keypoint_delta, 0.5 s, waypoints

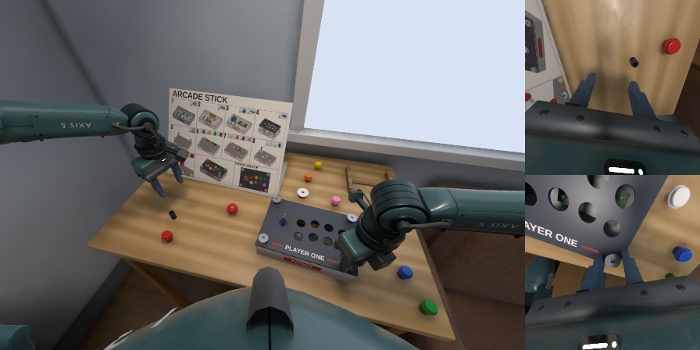R 200 445 181, 0 100 0, 95 0 32, 30. L -268 421 394, 0 100 0, -52 0 -85, 54. Base. Camera 513, 0 69 72, 100 0 0

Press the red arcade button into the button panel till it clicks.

R501487500495499499503499502 L502502484499500499499500499 B500500500
